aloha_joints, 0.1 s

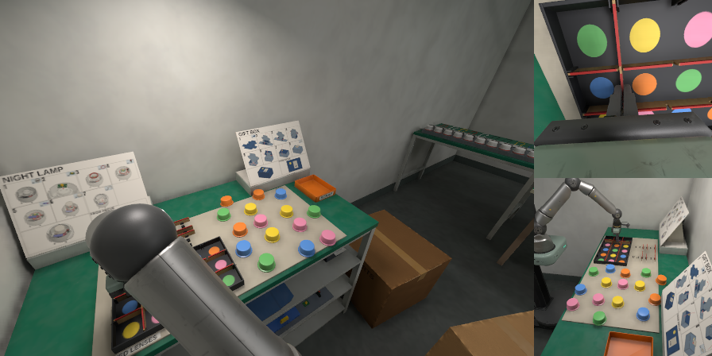R joints -33 42 -11 93 10 46 19, 549 239 37, 0 0 -100, -1 -100 0, 2. Torso joints 474. Base. Camera 9 103 709, 73 -45 -52, -52 -85 0
[-0.573, 0.726, -0.187, 1.627, 0.169, 0.800, 0.323, 0.02, 0.474, 0.000, 0.000, 0.000]

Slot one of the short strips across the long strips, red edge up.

[-0.570, 0.739, -0.184, 1.625, 0.171, 0.791, 0.321, 0.00, 0.474, 0.000, 0.000, 0.000]
